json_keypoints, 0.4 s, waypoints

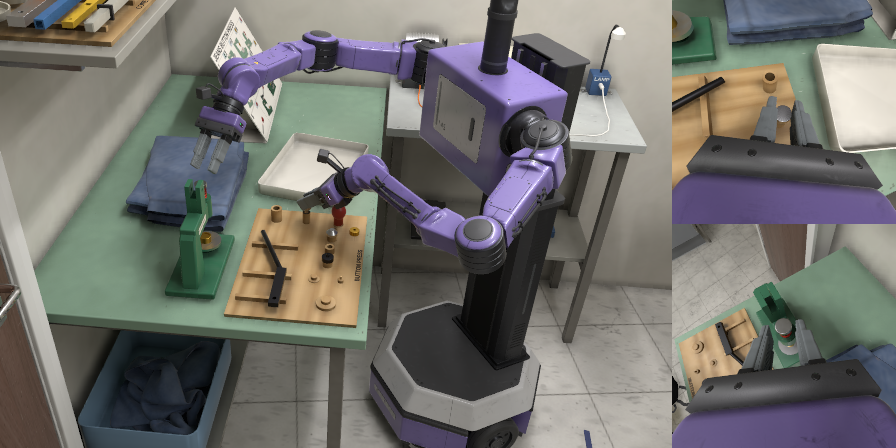R 730 -73 231, 56 46 -69, 64 -77 1, 34. L 486 -77 73, 48 -62 -62, -79 -61 0, 22. Base. Camera 1045 1252 1027, -35 -74 -58, -91 42 3
{"right": {"points": [662.5, -128.6, 313.3, 712.7, -52.8, 230.5, 747.1, -94.0, 231.0]}, "left": {"points": [428.3, -2.6, 147.4, 469.5, -90.2, 73.3, 502.9, -64.4, 73.5]}, "base": [0.0, 0.0, 0.000]}

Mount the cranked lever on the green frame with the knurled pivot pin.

{"right": {"points": [646.4, -118.0, 322.3, 692.7, -39.9, 238.3, 731.7, -85.1, 239.0]}, "left": {"points": [428.1, -2.4, 164.1, 478.2, -83.2, 90.2, 494.1, -71.0, 90.3]}, "base": [-0.1, 0.0, 0.000]}
